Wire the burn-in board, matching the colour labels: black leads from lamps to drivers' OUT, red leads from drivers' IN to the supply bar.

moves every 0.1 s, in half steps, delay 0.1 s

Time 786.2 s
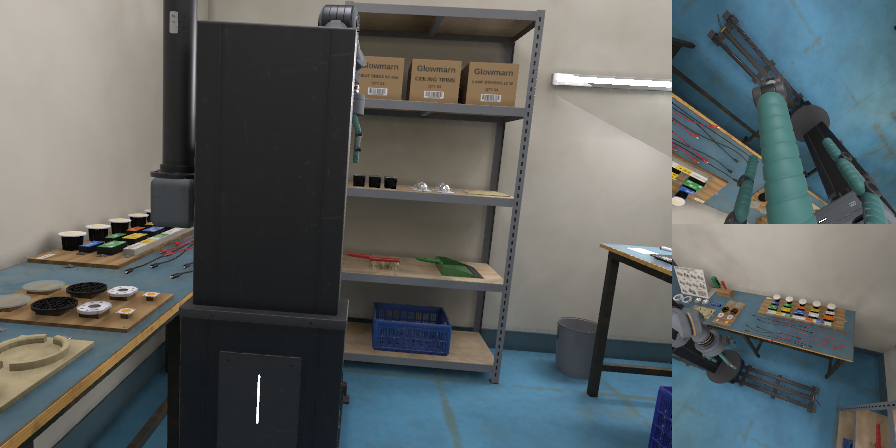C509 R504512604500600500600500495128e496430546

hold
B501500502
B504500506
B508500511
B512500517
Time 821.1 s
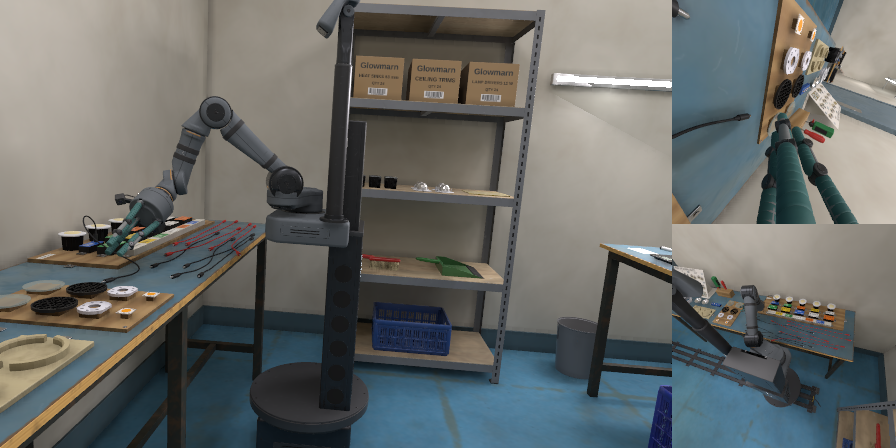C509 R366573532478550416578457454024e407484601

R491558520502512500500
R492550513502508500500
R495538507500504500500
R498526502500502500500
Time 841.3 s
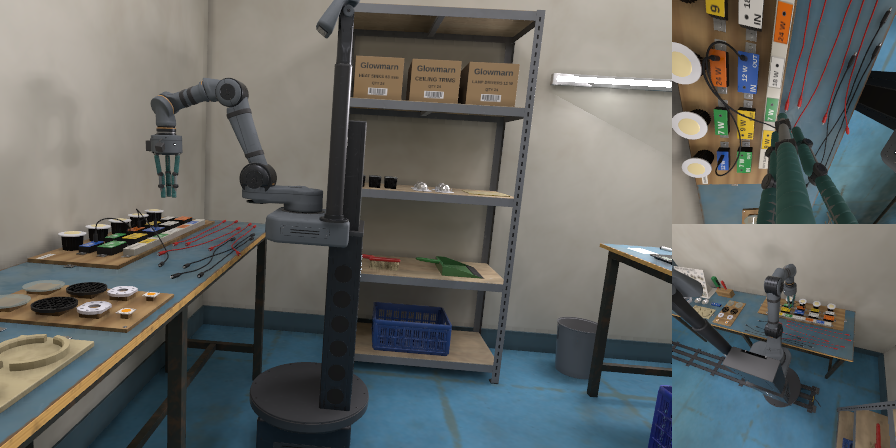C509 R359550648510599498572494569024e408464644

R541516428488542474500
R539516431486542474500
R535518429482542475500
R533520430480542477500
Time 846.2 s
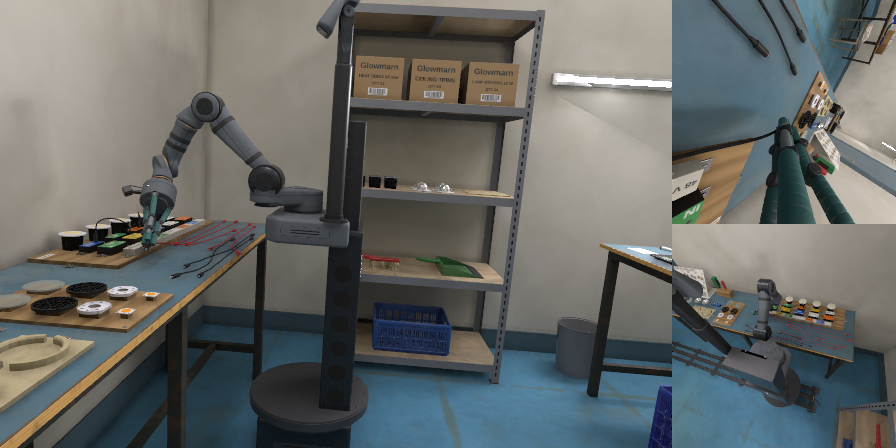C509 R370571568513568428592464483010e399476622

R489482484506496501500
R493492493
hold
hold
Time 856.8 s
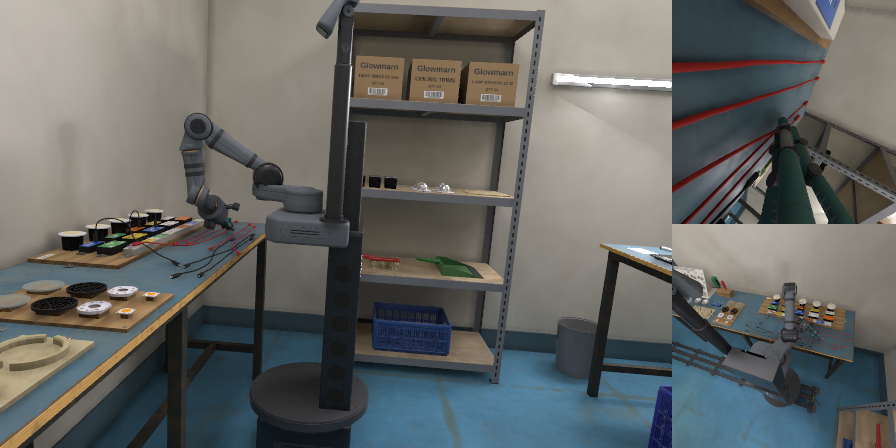C509 R395586726519550584421457544009e382490667

R506498612500490500500
R505508607502490502500
R504514588502492502500
R505516566502492500500
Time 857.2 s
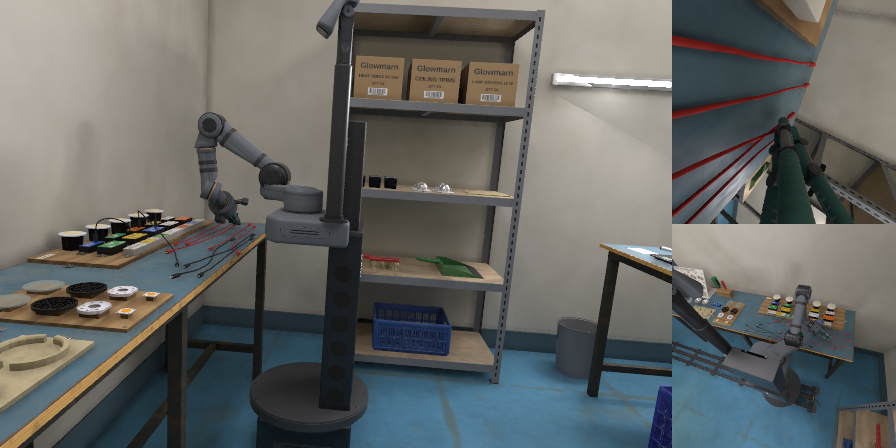C509 R397586749514550585419457539009e387491688

R502514546
R500510526
hold
Re524502500
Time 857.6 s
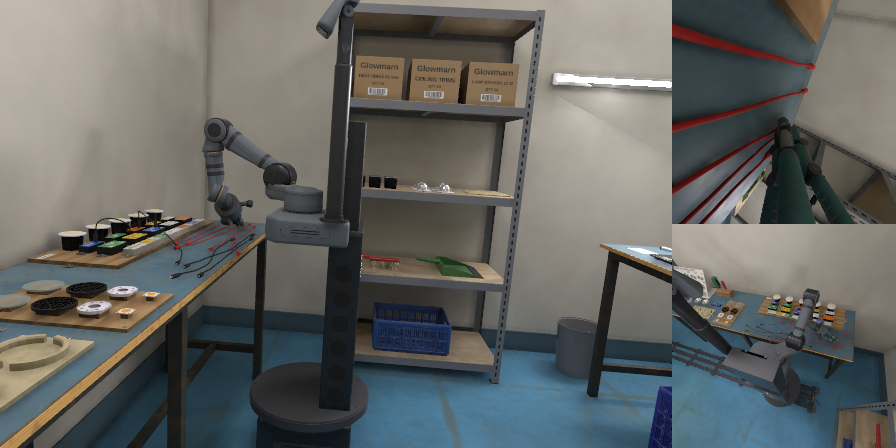C509 R397589758512550586417457537009e388493695

hold
hold
hold
hold
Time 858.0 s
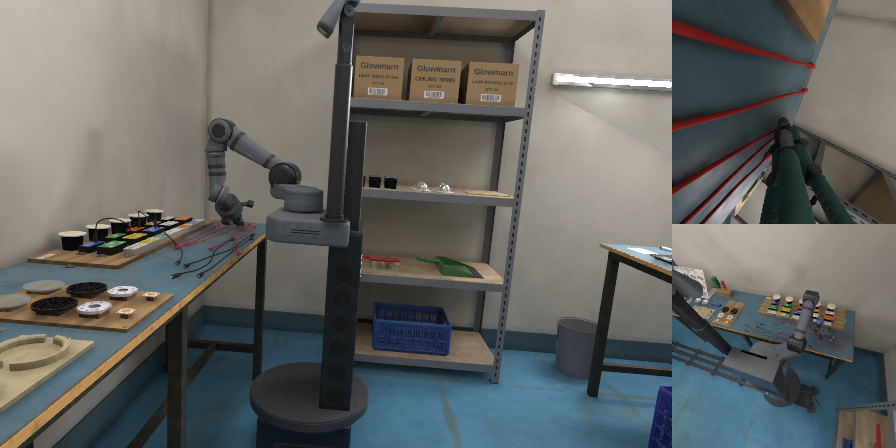C509 R397589758512550586417457536009e391493694

hold
hold
R499474494494504501514
R498444488488510502500
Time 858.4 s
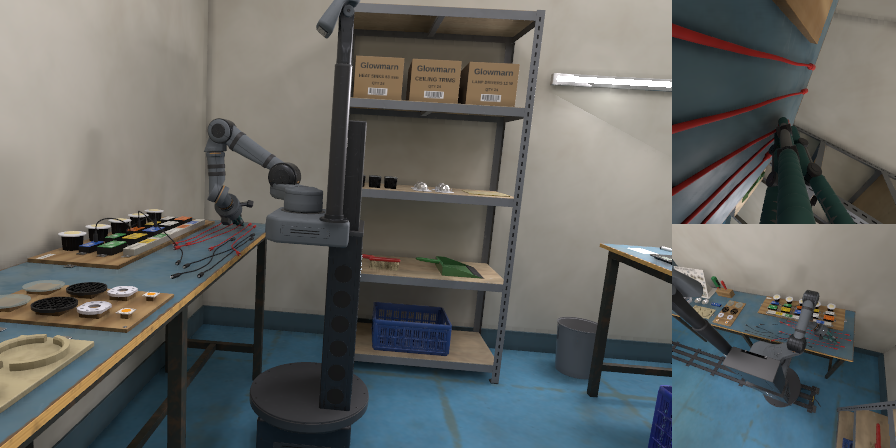C509 R397589758512550585418457537010e393490694

R501412480483520505500
R502392473477528506500
R500386465471532509500
R500390462467536511500
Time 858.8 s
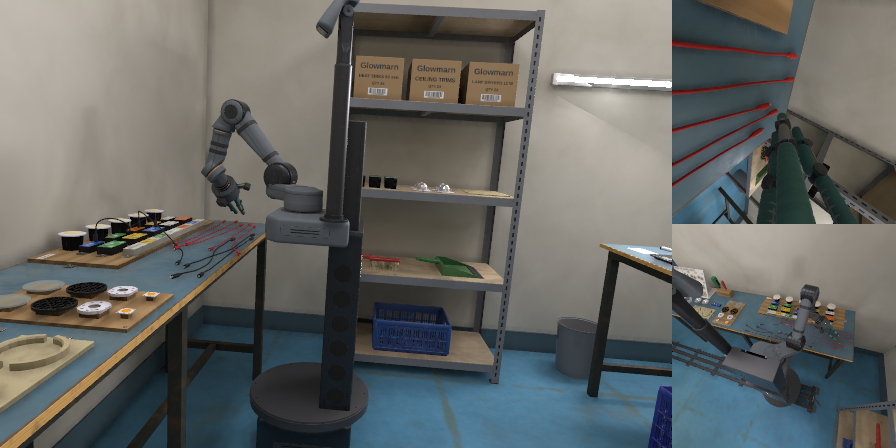C509 R397568753523564574427461556024e413468690

R498410464469532511500
R499428470475526510500
R501450480485520507500
R502466486491514506500
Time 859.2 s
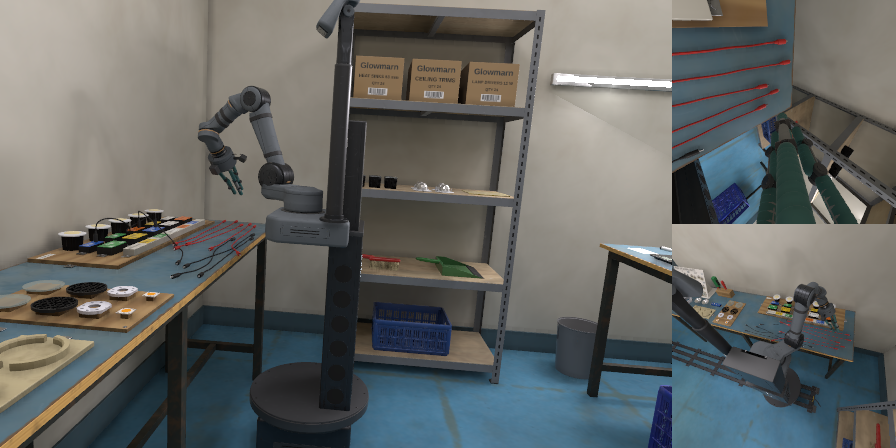C509 R397549745529580553444469577024e424463688

R501482492494508503500
R500494498
hold
hold
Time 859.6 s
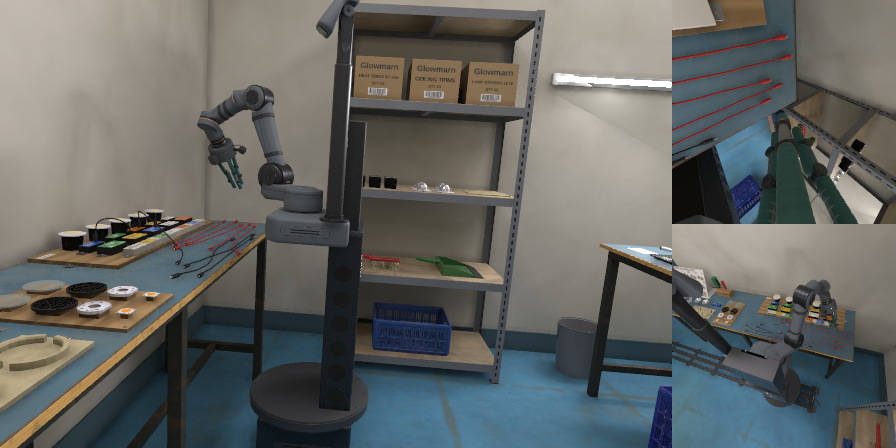C509 R397546744530582548449471581024e425462688

B500501500
R502500500 B499508500
B499520501
B500535501
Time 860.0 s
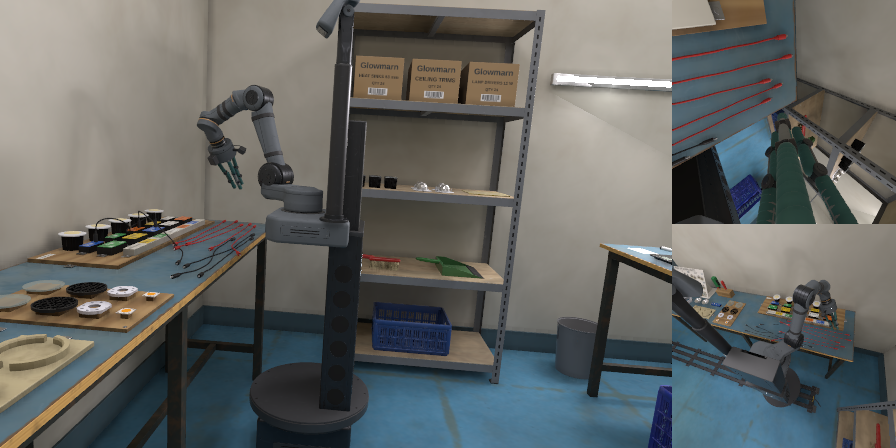C509 R397547742531582548449472581024e425462684

R497498494 B500547501
B500555501
B500559501
B499559501
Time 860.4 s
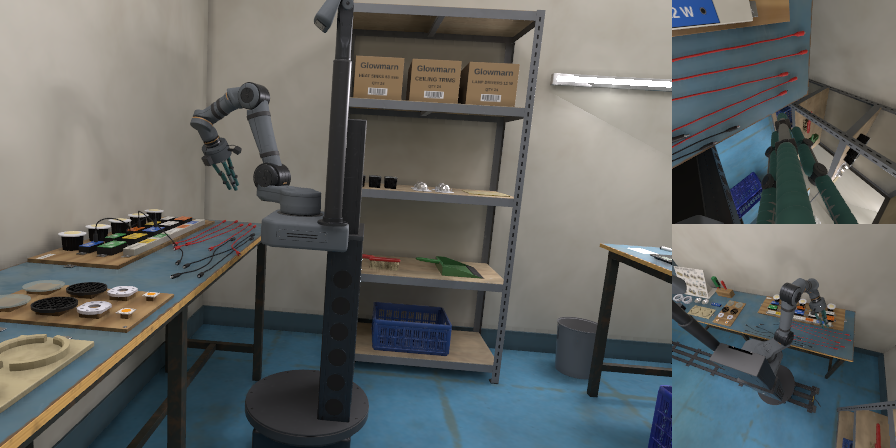C509 R395546720530582548449471581024e423462661

B499554501
B500547501
B500536501
B500523501
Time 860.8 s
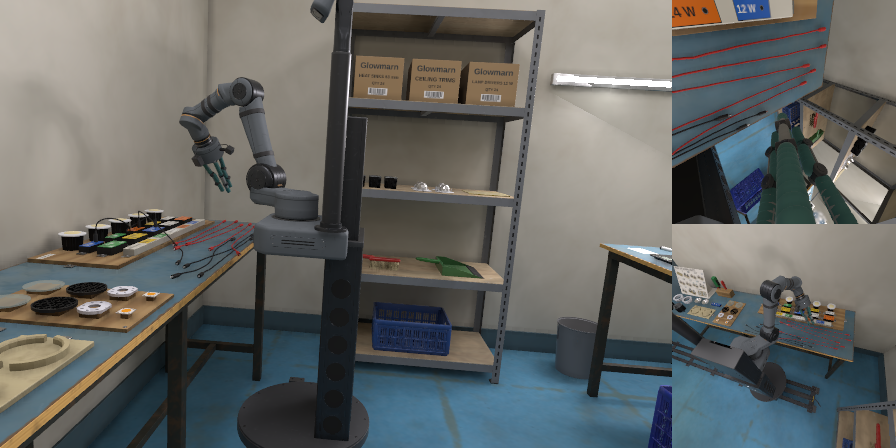C509 R394546696530582549448471581024e422462639

B500509500
hold
hold
hold
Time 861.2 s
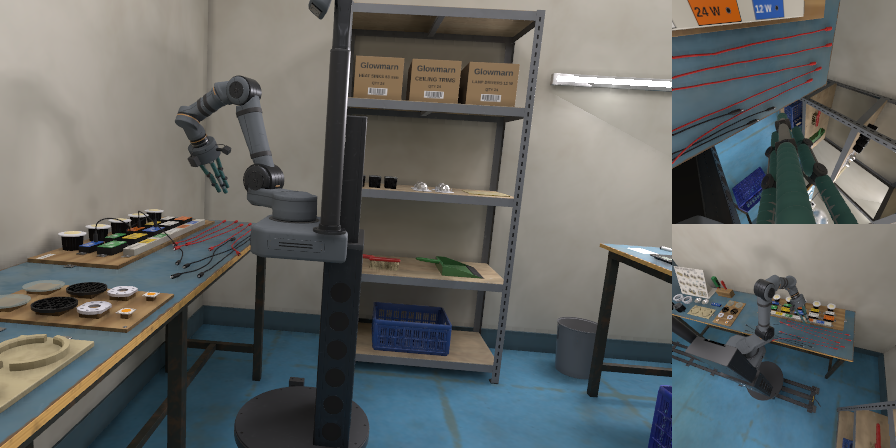C509 R393546693530582549448471581024e422462637

hold
hold
hold
R499504492502512500500
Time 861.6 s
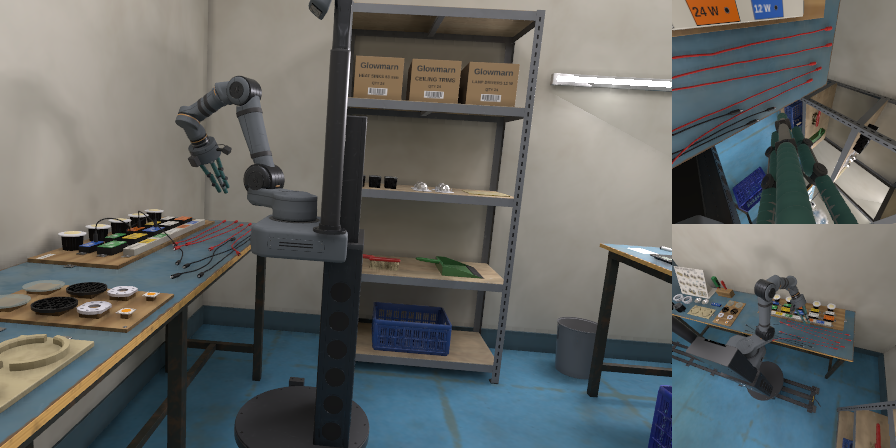C509 R393546693530582549448471581024e422462637

R495508481504524497500
R489512471503538495500
R490514465505548495500
R490516461505552493500
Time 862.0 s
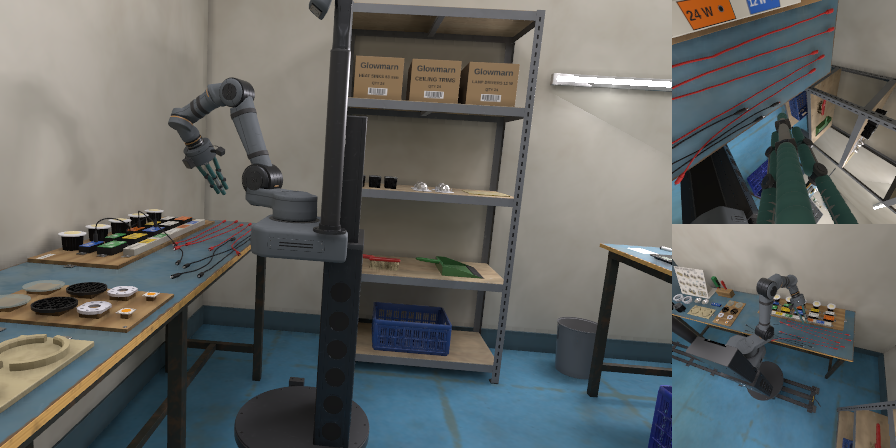C509 R392548689540581544463470588024e414465638

R489516459505554493500
R488518462505552493500
R490518461503552493500
R490516461501552494500
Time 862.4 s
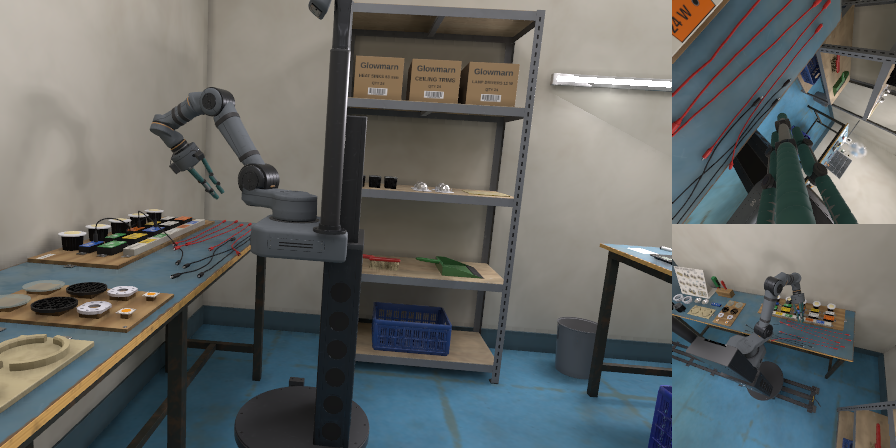C509 R389552679560576524503468595024e395476642

R490516463501554492500
R490516463501554492500
R488518462501552492500
R489516459499552492500
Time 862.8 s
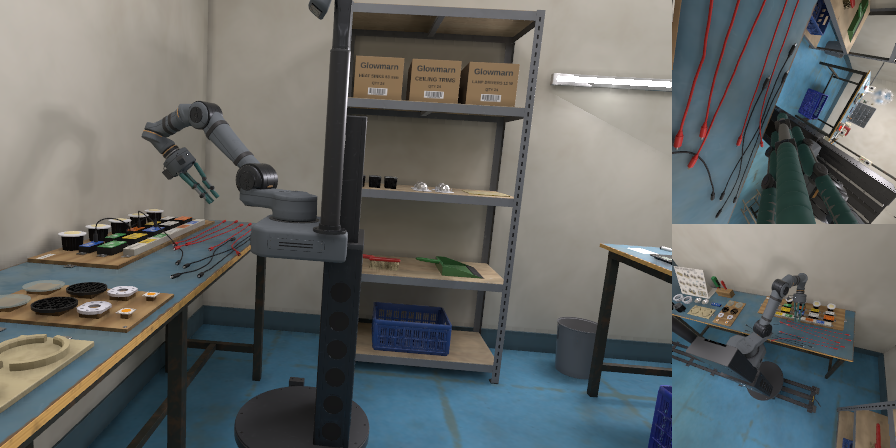C509 R387555671569572498539465585024e386487648

R490516461499552492500
R488516463497554492500
R488516463497554494500
R490516463495554495500
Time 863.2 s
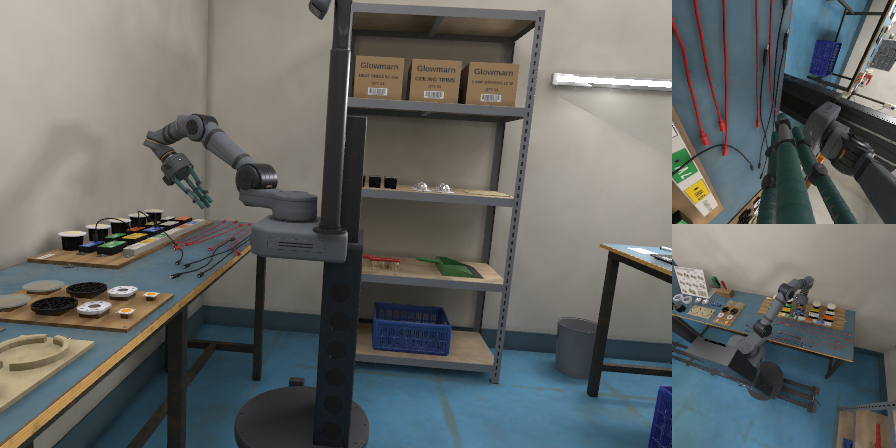C509 R384559662567568469567463564024e384495656

R490514461495552495500
R488514462495554495500
R488516462495554495500
R488516463493554495500
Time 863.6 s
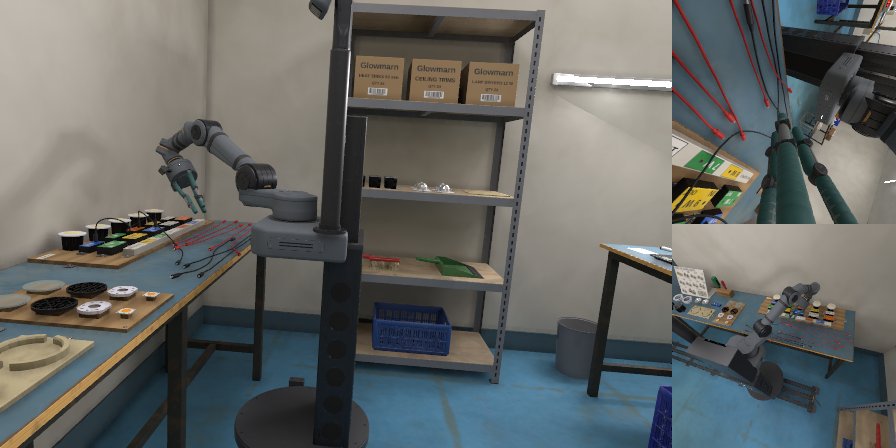C509 R381562654551563442586461533024e387496662

R488514463493552497500
R488514463494552499500
R488514463494552499500
R488516463494554499500
